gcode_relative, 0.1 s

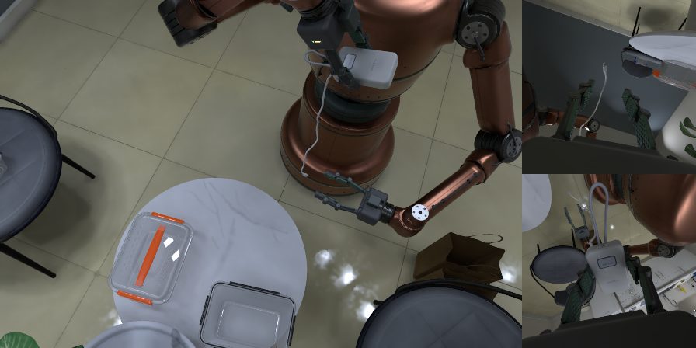R 482 3 666, -26 48 -84, -96 -1 29, 67. L 497 27 142, -9 -100 0, 100 -9 -4, 64. Camera 1071 22 1293, -42 -15 -90, -37 93 1

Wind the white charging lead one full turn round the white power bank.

T1 G91 G1 X0.0 Y0.0 Z0.0 A0.0 B0.0 C0.0 S55.4
T2 G91 G1 X-3.2 Y-14.2 Z0.4 A-0.1 B0.3 C0.0 S42.9
